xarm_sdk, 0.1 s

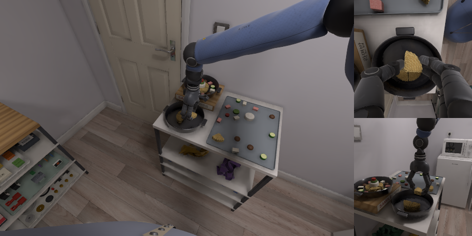R 735 150 92, 0 -1 -100, -97 22 0, 37, tips 0 -31 176, 15 24 178, -15 34 178. Camera 133 24 741, 63 22 -75, 32 -95 0
arm.set_servo_cartesian([735.4, 150.1, 91.6, 179.9, -0.4, -102.9])
arm.set_gripper_position(208)
arm.move_thumb(0.0, -31.1, 176.4)
arm.move_index(15.2, 23.8, 177.9)
arm.move_middle(-15.2, 33.7, 178.0)

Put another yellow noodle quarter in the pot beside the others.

arm.set_servo_cartesian([731.5, 174.2, 84.9, 180.3, -0.2, -99.0])
arm.set_gripper_position(125)
arm.move_thumb(0.0, -25.6, 175.1)
arm.move_index(15.2, 20.1, 176.9)
arm.move_middle(-15.2, 29.3, 177.2)
